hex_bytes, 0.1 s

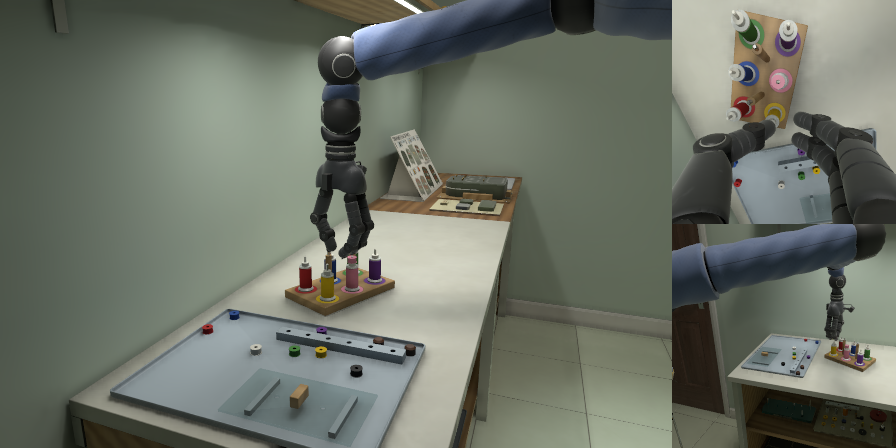R 5 306 981, -1 100 2, 77 2 -63, 22, tips 0 -23 177, 15 22 178, -15 22 178. Base. Camera 450, 0 26 97, 100 1 0

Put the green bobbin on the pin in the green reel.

6F286480B7F77FF88EDB2800800800800800800800800800800800800
